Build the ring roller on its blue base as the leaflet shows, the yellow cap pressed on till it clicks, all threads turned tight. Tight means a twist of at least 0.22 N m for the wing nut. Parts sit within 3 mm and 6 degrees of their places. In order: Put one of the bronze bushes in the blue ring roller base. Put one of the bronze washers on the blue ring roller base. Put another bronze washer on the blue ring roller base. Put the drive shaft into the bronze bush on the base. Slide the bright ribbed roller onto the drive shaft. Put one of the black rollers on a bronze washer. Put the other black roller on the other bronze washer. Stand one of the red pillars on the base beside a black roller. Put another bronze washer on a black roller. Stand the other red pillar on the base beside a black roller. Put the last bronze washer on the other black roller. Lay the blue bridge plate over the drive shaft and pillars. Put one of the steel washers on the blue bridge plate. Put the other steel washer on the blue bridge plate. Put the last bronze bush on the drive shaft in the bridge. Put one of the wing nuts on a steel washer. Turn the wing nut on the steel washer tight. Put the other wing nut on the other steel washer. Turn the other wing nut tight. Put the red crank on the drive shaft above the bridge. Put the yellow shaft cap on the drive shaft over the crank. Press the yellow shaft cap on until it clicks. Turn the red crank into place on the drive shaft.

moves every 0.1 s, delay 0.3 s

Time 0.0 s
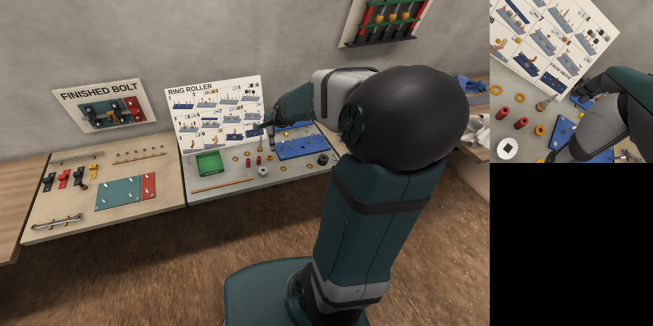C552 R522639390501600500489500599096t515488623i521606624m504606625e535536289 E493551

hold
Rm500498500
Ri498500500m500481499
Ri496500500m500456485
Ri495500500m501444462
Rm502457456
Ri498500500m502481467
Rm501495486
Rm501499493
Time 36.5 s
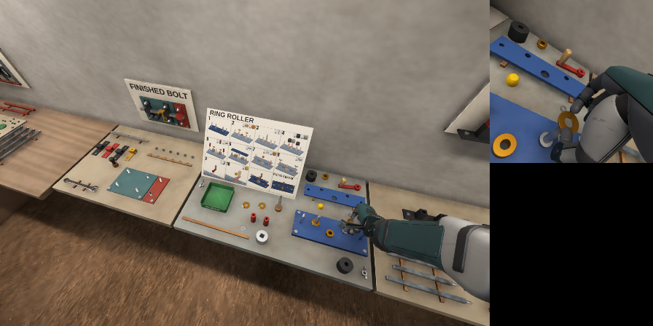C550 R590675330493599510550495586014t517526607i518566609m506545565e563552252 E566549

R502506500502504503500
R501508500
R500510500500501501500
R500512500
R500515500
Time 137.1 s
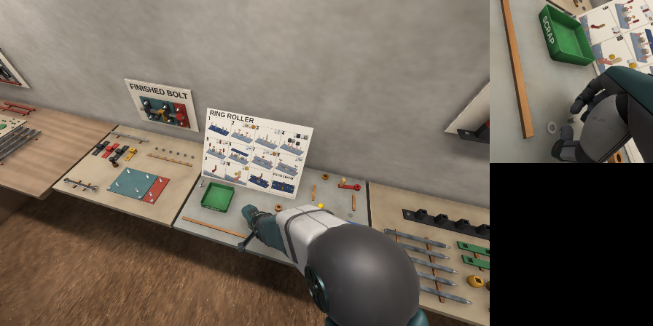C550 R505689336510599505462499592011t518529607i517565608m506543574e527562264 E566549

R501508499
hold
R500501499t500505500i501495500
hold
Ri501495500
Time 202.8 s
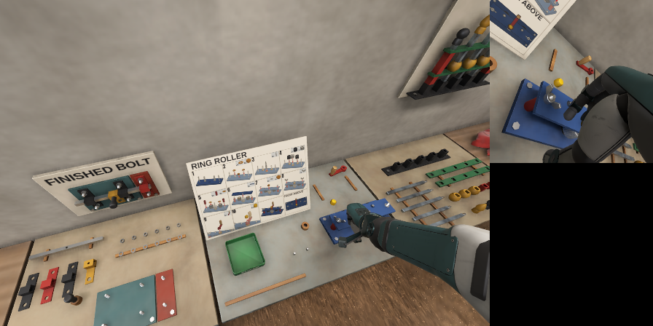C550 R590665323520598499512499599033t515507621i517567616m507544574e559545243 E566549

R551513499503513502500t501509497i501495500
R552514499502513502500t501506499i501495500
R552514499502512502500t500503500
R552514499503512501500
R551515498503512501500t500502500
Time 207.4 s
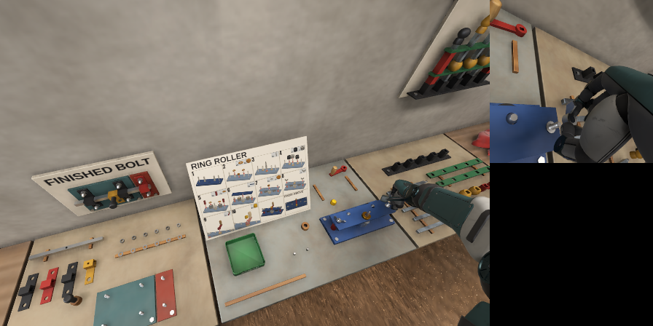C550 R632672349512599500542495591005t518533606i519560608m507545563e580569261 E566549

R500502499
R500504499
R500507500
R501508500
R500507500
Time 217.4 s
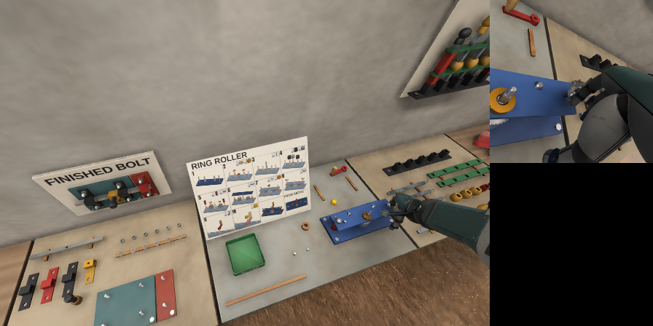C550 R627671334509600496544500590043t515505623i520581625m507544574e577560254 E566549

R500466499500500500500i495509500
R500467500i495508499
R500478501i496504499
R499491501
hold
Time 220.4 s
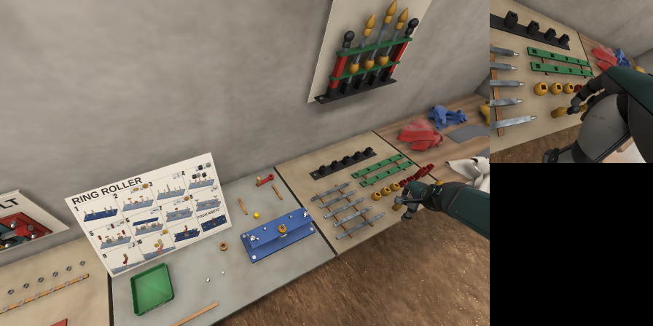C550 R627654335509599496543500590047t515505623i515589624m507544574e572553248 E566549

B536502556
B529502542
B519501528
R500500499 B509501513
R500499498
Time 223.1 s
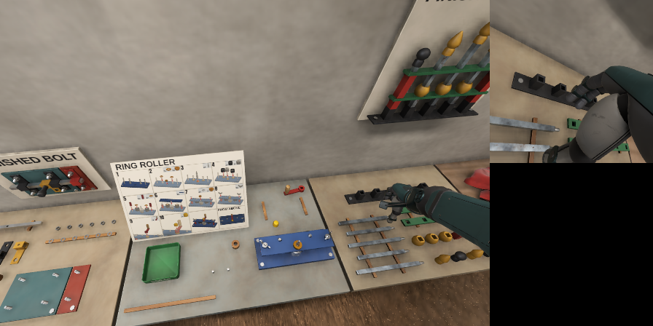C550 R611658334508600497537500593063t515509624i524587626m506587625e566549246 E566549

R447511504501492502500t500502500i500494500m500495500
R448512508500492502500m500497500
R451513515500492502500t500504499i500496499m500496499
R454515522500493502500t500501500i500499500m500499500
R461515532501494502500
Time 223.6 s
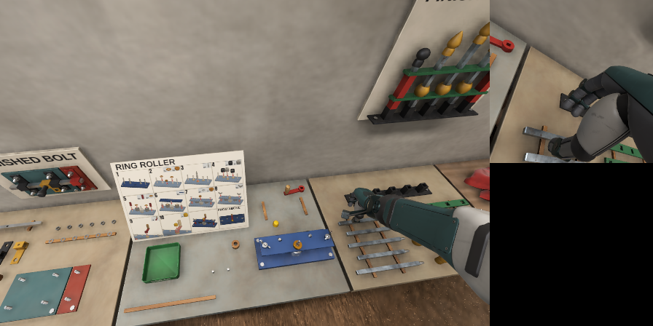C550 R584663335506600499524499597041t515519624i524575626m506575625e557548248 E566549

R469515539501495502500
R479515545500497502500
R486515548500499502500
R490514550501500502500
R492513550
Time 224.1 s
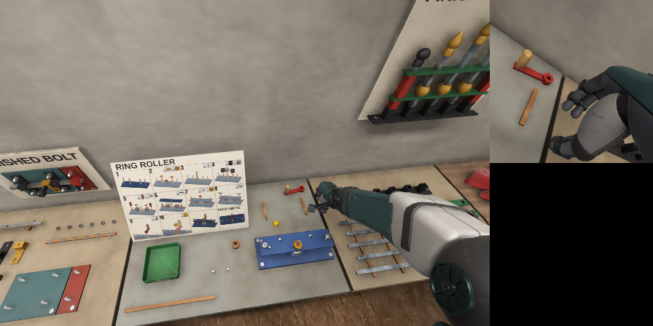C550 R564672353503600499512500599037t515521624i524573626m506573625e552558262 E566549

R494515543501500501500
R496518534
R498517520
R500513507501500500500
R501506501
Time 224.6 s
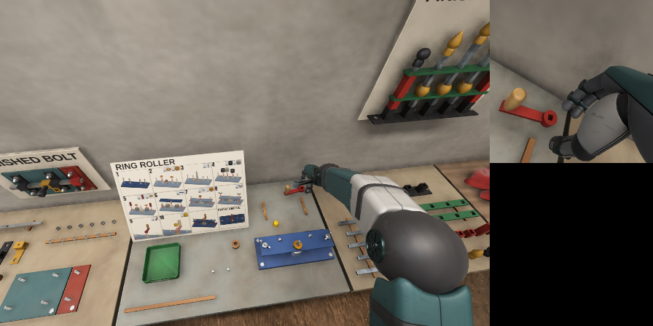C550 R560680376500600499512501599037t515521624i524573626m506573625e552577276 E566549

hold
R500500500
hold
R500500500
R501506499
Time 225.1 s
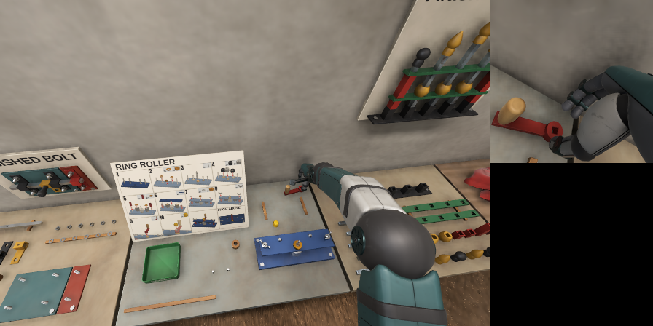C550 R559684378500600500511500599037t515521624i524573626m506573625e552580278 E566549

R501514498
R500517498
R500516499
R500511500
hold
hold
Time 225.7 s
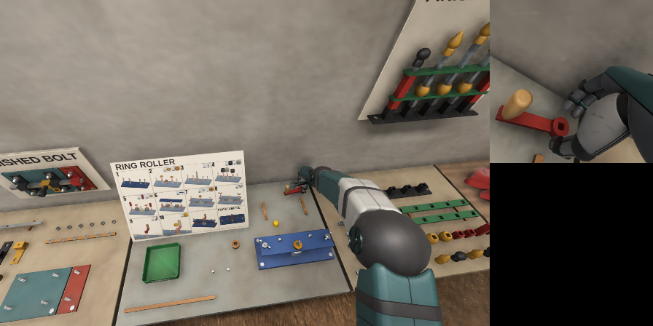C550 R560690378500600500512500599037t515521624i524573626m506573625e552584279 E566549

Rt500503500i500496500m500497500
Rt500504500i500494500m500495500
Rt500504500i500494500
Rt500504500i500494500m500495500
Rt500504500i500494500m500495500
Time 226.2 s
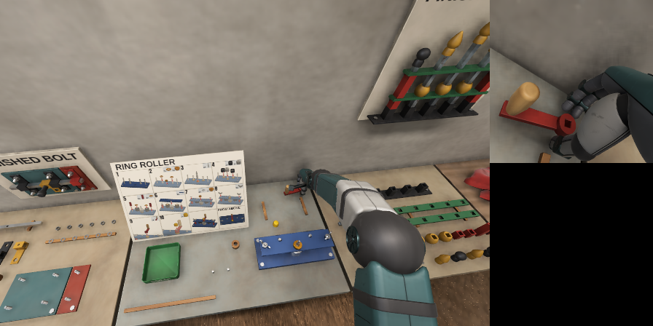C550 R560691378500600500512500599033t515523624i524570626m506571625e552585280 E566549

Rt500504500i500494500m500495500
Rt500504500i500493500m500495500
Rt500499500i500493499m500495500
Rt501509498i499494498m500496498
Rt502522493i498491496m500492496
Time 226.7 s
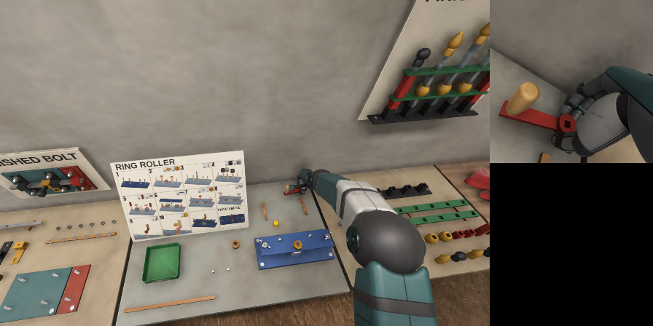C550 R560691378500600500512500599021t515527625i524562626m506564626e552585280 E566549

Rt503529490i497490496m500491495
R500495500t502523492i498490496m500492496
R500488500t502523493i498489496m499490496
R501479495t502522493i498488496
R502472488500501500500
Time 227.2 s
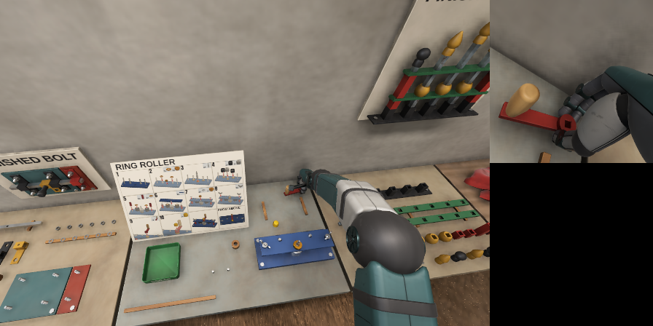C550 R560691378500600500512500599017t515529624i524561625m506563625e552584280 E566549

R503466476t503523492i498487496m500489496
R504463465500502500500t503526490i497486495m500487495
R504467465t503529488i497484494m500486494
R503474471t504531487m500485493
R502486483499501500500
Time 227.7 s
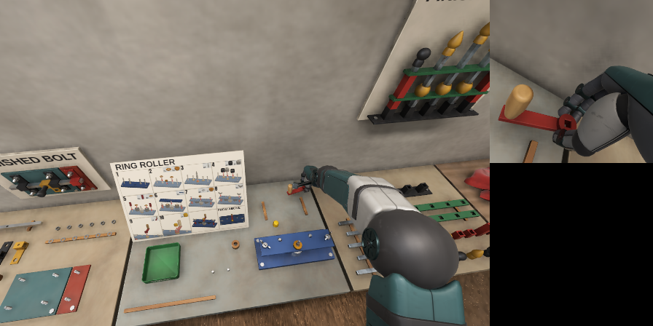C550 R561675367500600501513499599017t515530624i524560626m506563625e552569271 E566549

R501494494
hold
hold
hold
hold
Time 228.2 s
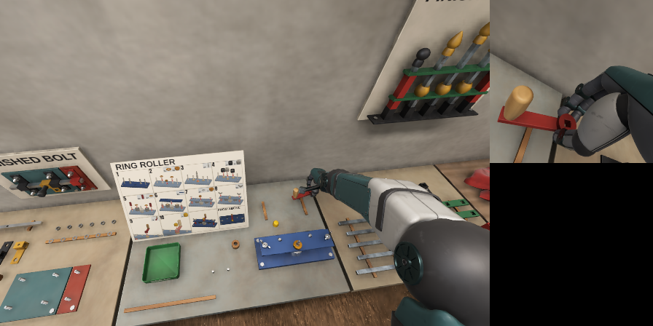C550 R562669361500600500514500599017t515530624i525560626m507563625e552561264 E566549

hold
R499499500
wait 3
R500492491
R502483480500501500500
R503474470500502500500
R504470465
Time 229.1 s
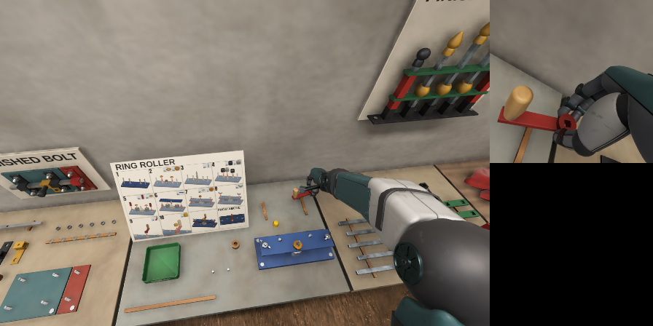C550 R562668359500600500514500599017t515530624i525560626m507563625e552559263 E566549

R504473469499502500500
R503479476
R501489487
hold
Rt505530487i496483493
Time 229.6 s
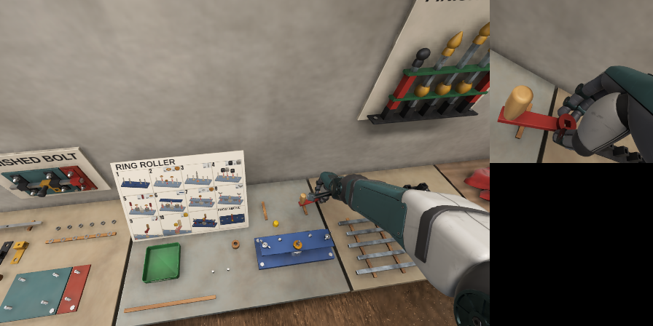C550 R564655345500600500517500599017t515530624i525560626m507563625e551547248 E566549

hold
R500499500 B500500499
B496500491
B490500475
R500499499 B483501457
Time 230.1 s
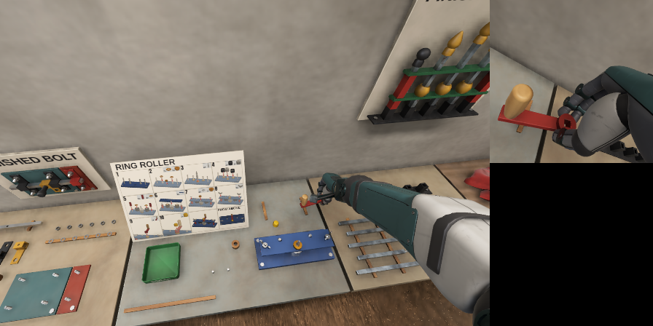C550 R564655343500600500517500599017t516530624i524560626m507563625e551546247 E566549

B477501444
B474501436
B473502433
R500500500 B474502435
B477501444
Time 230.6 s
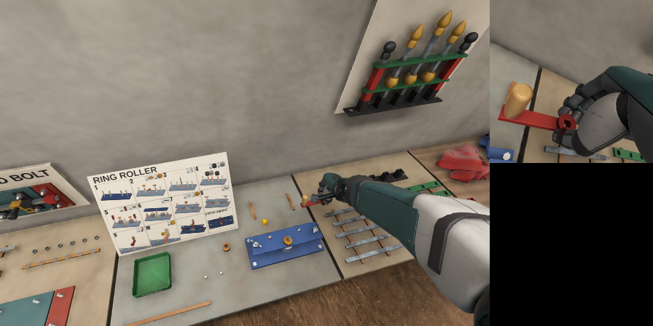C550 R564654343500600500517500598017t516530624i524560626m507563625e551546248 E566549

R499499500 B482501459
B489500473
B494500489
R499500500 B490500499
B478500501
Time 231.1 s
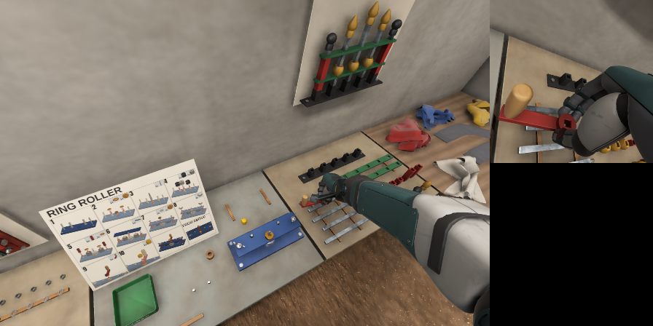C550 R564654343500600500517500598017t516530624i524560626m507563625e551546247 E566549

B463500501
B450500501
B442500501
B439500500
B440500500
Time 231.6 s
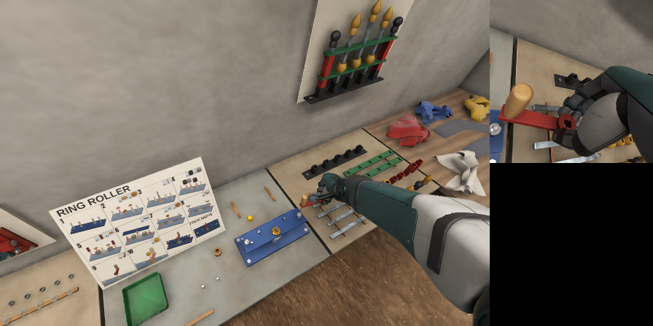C550 R564655343500600500517500599017t516530624i524560626m507563625e550546247 E566549

B444500500
B452500500
B464500500
R501500501 B478500500
Rt503530487m499486494
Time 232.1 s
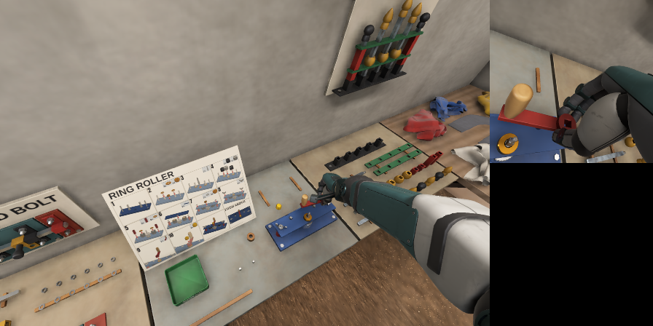C550 R564654343500600500517500599017t516530624i524560626m507563625e551546247 E566549

hold
hold
hold
hold
hold
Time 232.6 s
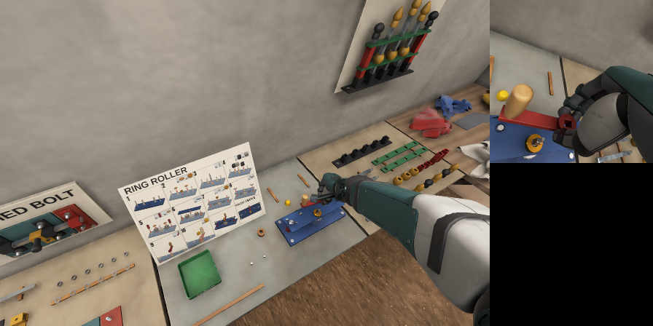C550 R564655343500600500517500599017t515530624i524560626m506563625e551546247 E566549

R501502498501504503500
R500505495502508506500
R500511493503510507500
R500515494503509506500
R500516496501505504500
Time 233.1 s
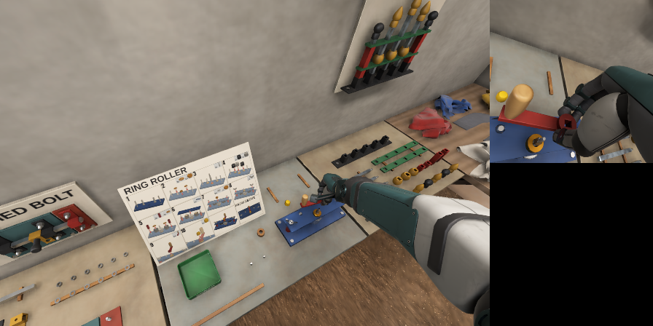C550 R564656342495600502525499597017t515530624i524560626m506563625e551546247 E566549

R500513499500502502500
hold
R499502500
hold
hold
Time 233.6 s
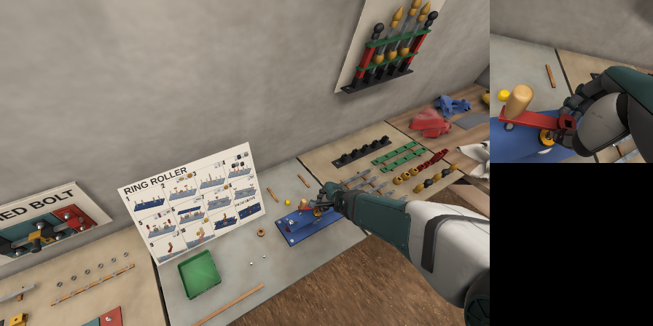C550 R564662341491599504532499595017t515530624i524560626m506563625e552548249 E566549

R500502500
R499505500499499500500
R499507500
R499508500
R500508500
R500508499
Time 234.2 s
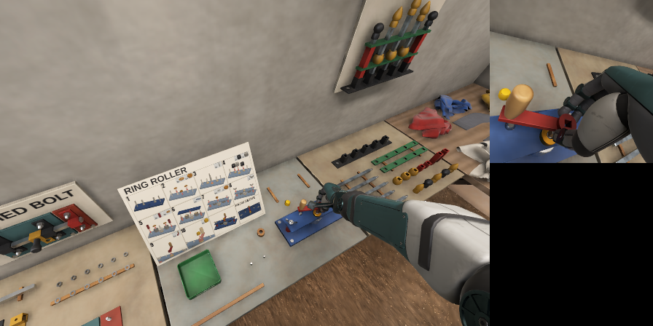C550 R564664341491600503531500595017t515530624i524560626m506563625e552549251 E566549

R499507500
R499506500
R499506500
R500507499
R499506499
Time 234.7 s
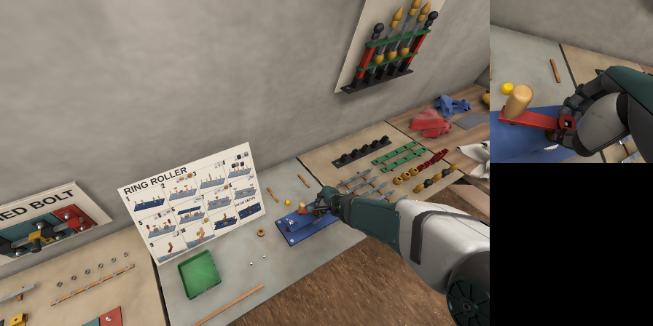C550 R564669341491600503531500595017t515530624i524560626m506563625e552551253 E566549

R499504500
R499502500
hold
R500500500
hold
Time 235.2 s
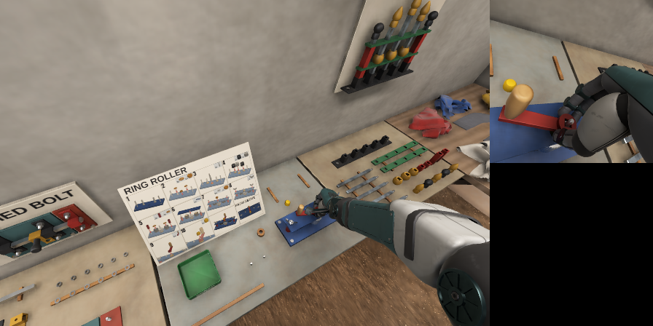C550 R563672341491600503531500595017t515530624i524560626m506563625e553552255 E566549

Rt503523492i497487495m500489496
Rt501508498i499495499m500496499
Rt500499500i500501500m500501500
Rt500497500i500503500m500503500
Rt500496500i500505500m500505500
Rt500491500i500513499m500511500
